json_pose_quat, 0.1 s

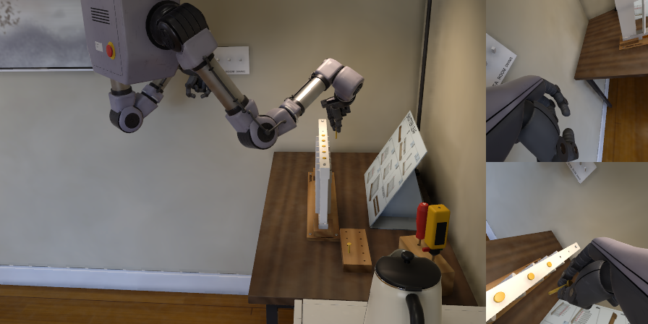R 573 -252 279, 23 4 -97, 36 93 12, 0, tips 14 39 125, 21 53 126, 5 44 65, -12 42 58, -27 39 53. L 370 286 306, -12 5 -99, -99 0 12, 9, tips 15 -29 108, 22 -63 109, 5 -43 74, -11 -40 66, -27 -37 60. Base. Camera -661 -1457 853, 54 76 -37, 81 -59 -3
{"right": {"position": [0.573, -0.252, 0.279], "rotation": [0.110, 0.188, 0.975, 0.039], "gripper": 0.000, "thumb": [0.014, 0.039, 0.125], "index": [0.021, 0.053, 0.126], "middle": [0.005, 0.044, 0.065], "ring": [-0.012, 0.042, 0.058], "little": [-0.027, 0.039, 0.053]}, "left": {"position": [0.370, 0.286, 0.306], "rotation": [0.026, 0.704, -0.707, -0.062], "gripper": 0.009, "thumb": [0.015, -0.029, 0.108], "index": [0.022, -0.063, 0.109], "middle": [0.005, -0.043, 0.074], "ring": [-0.011, -0.040, 0.066], "little": [-0.027, -0.037, 0.060]}, "base": [0.000, 0.000, 0.000]}

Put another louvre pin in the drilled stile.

{"right": {"position": [0.593, -0.200, 0.299], "rotation": [0.105, 0.125, 0.986, 0.042], "thumb": [0.016, 0.047, 0.122], "index": [0.020, 0.045, 0.123], "ring": [-0.011, 0.041, 0.058], "little": [-0.027, 0.038, 0.053]}, "left": {"middle": [0.005, -0.043, 0.073], "ring": [-0.011, -0.040, 0.065], "little": [-0.027, -0.037, 0.059]}}
